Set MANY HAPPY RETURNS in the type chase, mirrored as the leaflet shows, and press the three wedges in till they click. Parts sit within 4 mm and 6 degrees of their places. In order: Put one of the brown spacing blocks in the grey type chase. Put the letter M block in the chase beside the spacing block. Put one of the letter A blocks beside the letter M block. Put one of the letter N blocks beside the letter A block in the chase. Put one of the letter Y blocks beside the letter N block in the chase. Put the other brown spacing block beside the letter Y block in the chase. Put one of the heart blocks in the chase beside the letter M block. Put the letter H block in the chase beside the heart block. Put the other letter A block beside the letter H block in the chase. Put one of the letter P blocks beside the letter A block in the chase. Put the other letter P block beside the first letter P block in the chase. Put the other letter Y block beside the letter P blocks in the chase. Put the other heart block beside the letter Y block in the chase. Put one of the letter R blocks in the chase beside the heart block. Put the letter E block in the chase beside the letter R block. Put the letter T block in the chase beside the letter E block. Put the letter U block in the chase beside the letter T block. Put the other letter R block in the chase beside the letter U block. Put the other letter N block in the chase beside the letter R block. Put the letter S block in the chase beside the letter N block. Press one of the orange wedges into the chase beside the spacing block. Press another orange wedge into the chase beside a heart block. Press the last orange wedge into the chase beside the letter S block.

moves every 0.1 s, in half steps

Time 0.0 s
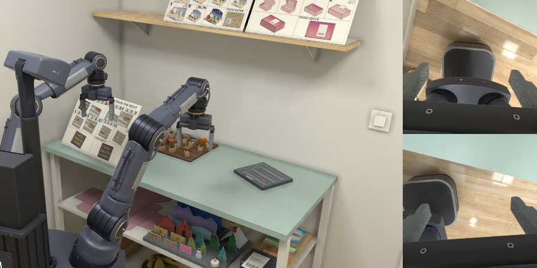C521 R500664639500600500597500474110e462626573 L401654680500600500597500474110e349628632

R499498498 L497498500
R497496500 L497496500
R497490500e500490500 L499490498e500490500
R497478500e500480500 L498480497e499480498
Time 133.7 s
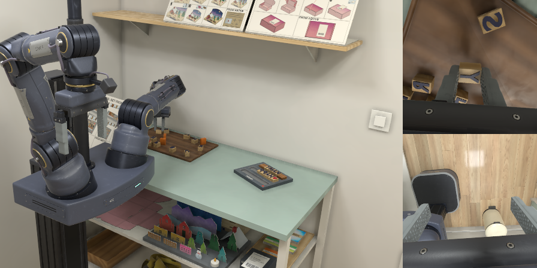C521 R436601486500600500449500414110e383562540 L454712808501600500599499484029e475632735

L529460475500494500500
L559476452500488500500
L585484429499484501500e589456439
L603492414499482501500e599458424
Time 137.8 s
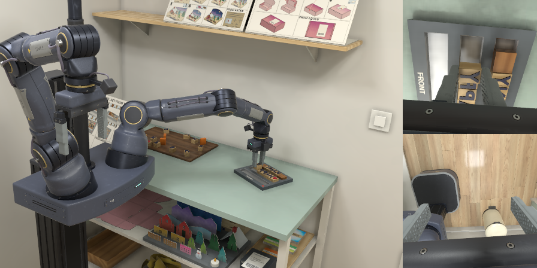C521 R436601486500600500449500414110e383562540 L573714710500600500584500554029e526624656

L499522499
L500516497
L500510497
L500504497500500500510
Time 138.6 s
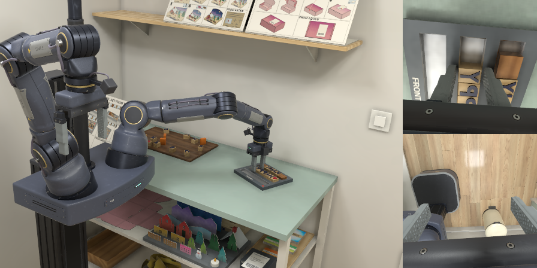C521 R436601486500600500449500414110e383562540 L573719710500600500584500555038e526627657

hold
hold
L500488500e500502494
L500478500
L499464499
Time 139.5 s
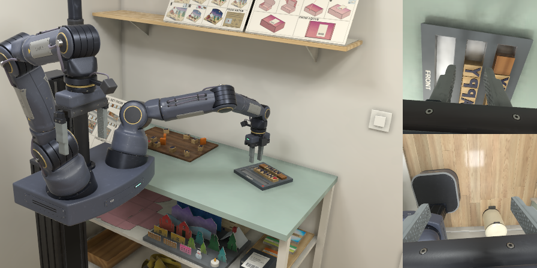C521 R436601486500600500449500414110e383562540 L569708712500600500579500561038e525620655

L396484553500446500500e491468503
L374492566500436500500e493474513
L372498566500434500500e494482523
L369500568499434501500e494484534
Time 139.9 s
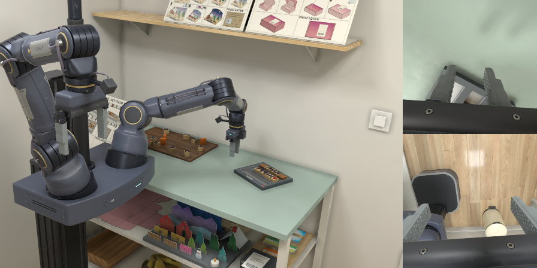C521 R436601486500600500449500414110e383562540 L544707725501600500544500590038e523614658

L372498566500434503500e495490544
L370498567501434501500e495494549
L366498568500434500500e493500559
L370500567500434500500e492506569
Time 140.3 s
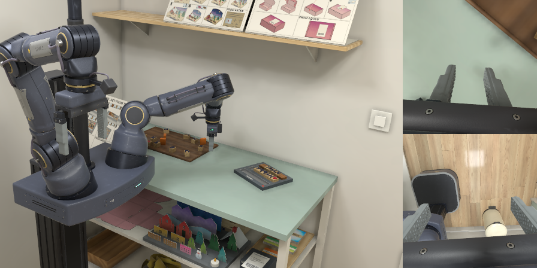C521 R436601486500600500449500414110e383562540 L518707739501600500499500600038e522612668

L372500566500434500500e489510575
L370498567500434500500e484514582
L369498568500434500500e479520590
L372498566499436501500e473522590
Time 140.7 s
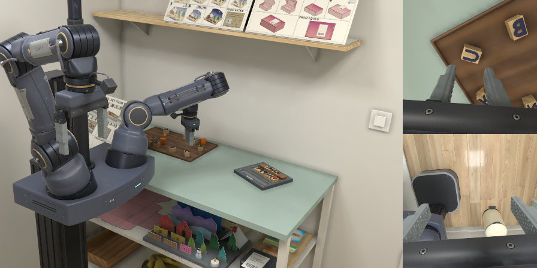C521 R436601486500600500449500414110e383562540 L492707753501600500454501589038e519615685

L372500566500436503500e466528594
L370500567501434501500e457530597
L372500566500434500500e449532597
L369498566500434500500e436536601
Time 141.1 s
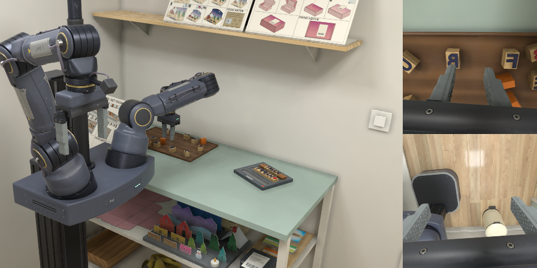C521 R436601486500600500449500414110e383562540 L465707766500600499418501558038e510621705

L373498564500438500500e432534591
L393504553501446501500e436534575
L416510542501458501500e447530557
L451514525501476499500e465522533
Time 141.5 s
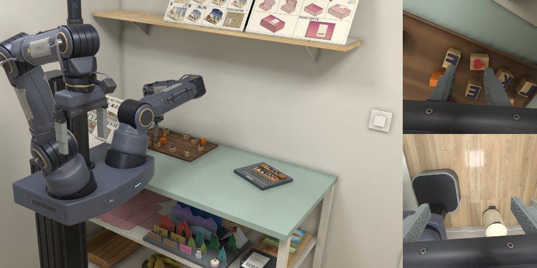C521 R436601486500600500449500414110e383562540 L445708777500600499404500526038e497628721

L474514514501486499500
L489510505
L496502501
hold
hold
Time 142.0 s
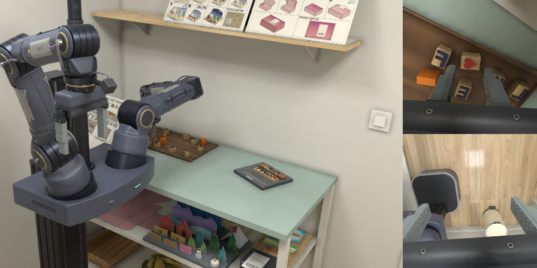C521 R436601486500600500449500414110e384563540 L443710778500600500403501522038e494630724

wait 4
L500500497
hold
hold
hold
L499516501
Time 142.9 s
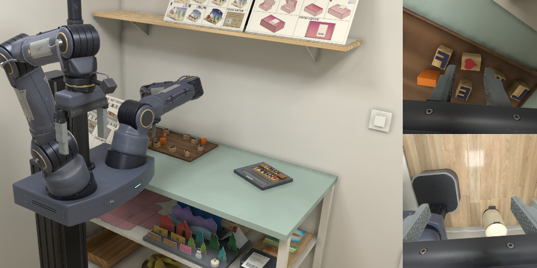C521 R436601486500600500449500414110e384563540 L443710778500600500403500522038e495630723

L497532500500502500500
L499538499
L499530499
L499520499
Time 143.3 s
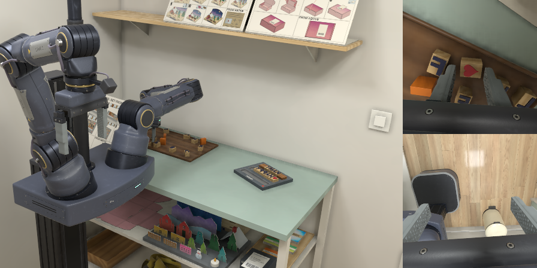C521 R436601486500600500449500414110e384563540 L443717778500600500403500523038e494633724

L499510499500500500485
L500504500
hold
hold
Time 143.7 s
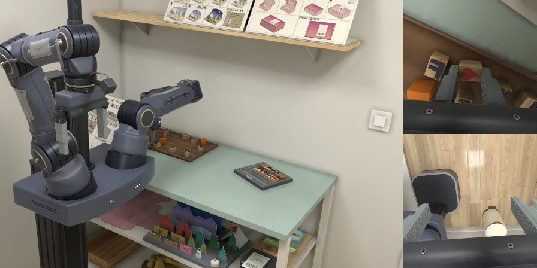C521 R436601486500600500449500414110e384563540 L443719778500600500403500523029e494634725

L499498499
L499488499500500500492
L497476500
L497458500e506482494
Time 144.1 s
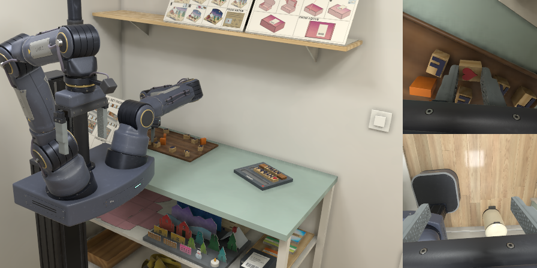C521 R436601486500600500449500414110e384563540 L443716778500600500403500523029e494633724

L501446499500502500500
L510450493500512500500
L521464488500528500500
L544474477500556500500
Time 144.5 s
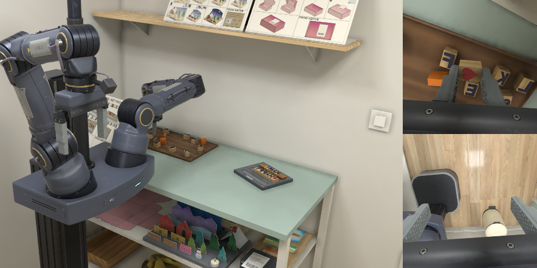C521 R436601486500600500449500414110e383562540 L446707776500600500407500536029e496627722

L566486467500582500500e542472454
L578494460500598500500e548470443
L583498459500602500500e545468440
L581498458499602499500e538468444
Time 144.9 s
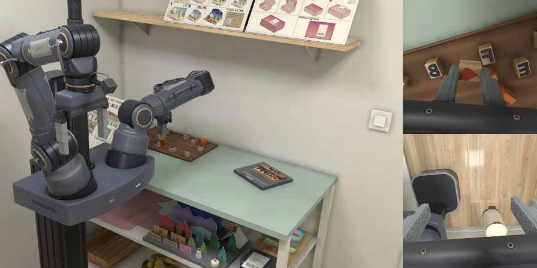C521 R436601486500600500449500414110e383562540 L462706769500600500450500587029e505621711

L583498459499604499500
L581498458500604500500
L581498458500602500500e525466442
L581500458500602500500e522470442
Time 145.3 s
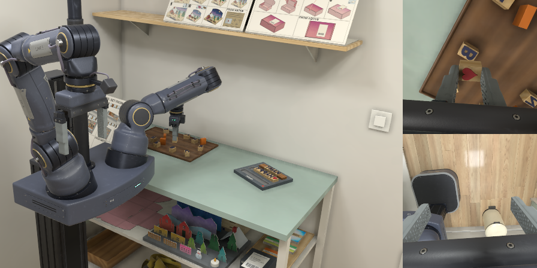C521 R436601486500600500449500414110e383562540 L479705760500600500521500598029e511613699

L581500460499602499500e518472447
L581498460499604499500e514472448
L583498459500604500500
L580498459500602500500
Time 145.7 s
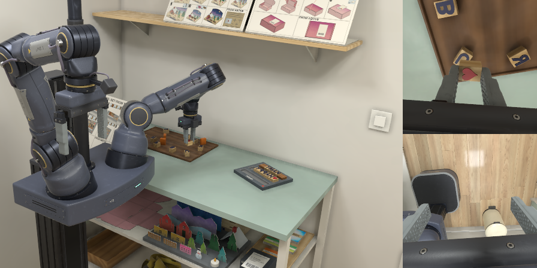C521 R436601486500600500449500414110e383563540 L497706752500600500581500558029e514608688

L580498459500602500500
L581498460499604499500e504478460
L581500458500604500500e505482462
L580500459500602500500e503484466
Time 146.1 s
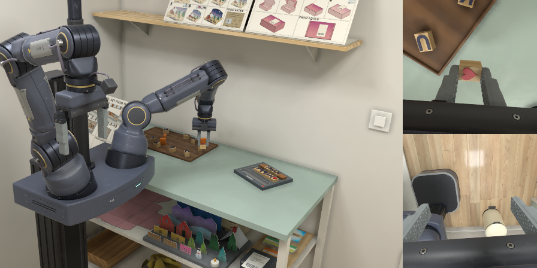C521 R436601486500600500449500414110e383562540 L514706743500600500599500488029e515603680

L580498459500602500500e500484472
L578498460499602499500e499488476
L581498460500604497500e499490479
L583498459500602497500
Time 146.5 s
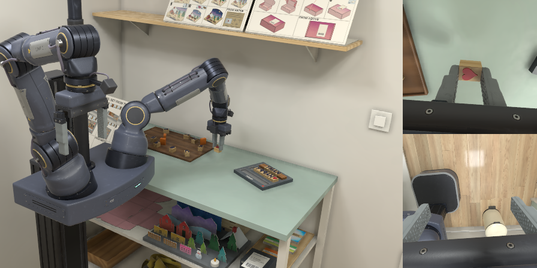C521 R436601486500600500449500414110e383562540 L530706735500600500566500425029e515600675

L580498459500600500500
L583498459500602500500
L581498460501604499500e506506489
L583498459501604499500e507510490
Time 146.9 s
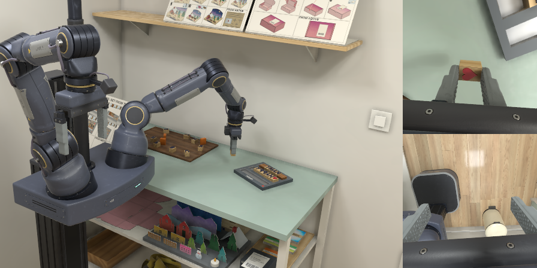C521 R436601486500600500449500414110e383562540 L548705726500600500499500400029e516600672

L580498459500602500500e509514494
L580498459500602500500e510518499
L577500462499600499500e511522500
L566506464499584499500
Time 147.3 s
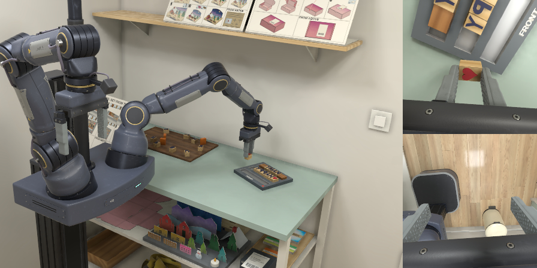C521 R436601486500600500449500414110e383562540 L564706718500600500434500425029e518604672

L549514475500562497500
L530520485501540499500
L514522492500522500500
L504514496500510500500
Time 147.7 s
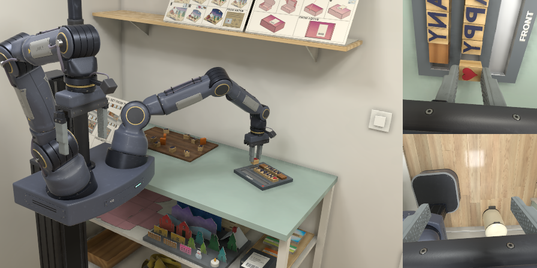C521 R436601486500600500449500414110e383562540 L570710715500600500417500445029e520608672

hold
hold
hold
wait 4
L497512500
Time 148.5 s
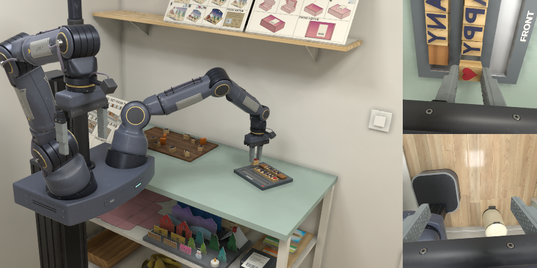C521 R436601486500600500449500414110e383562540 L570710715500600500416500445029e520609672

L499526499
L499532499
L500526500
L500520500
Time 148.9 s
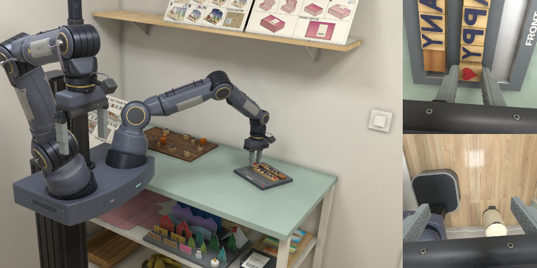C521 R436601486500600500449500414110e383562540 L570716715500600500416500445029e521613673

L500514497
L500508497
L500504497500500500510
L499502499500500500509
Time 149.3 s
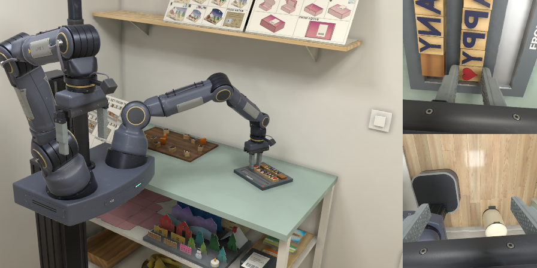C521 R436601486500600500449500414110e383562540 L571718714500600500416500445029e522614673

hold
hold
L500496500
L499488501
